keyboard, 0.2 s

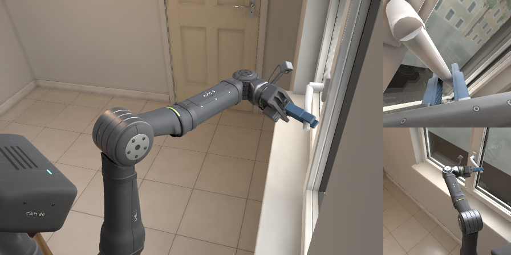R 256 479 619, 60 0 -80, -49 -79 -37, 18. Camera 1854, -4 62 79, 100 6 0

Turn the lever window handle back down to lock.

> d1 f10 w9 i8 l2 x17
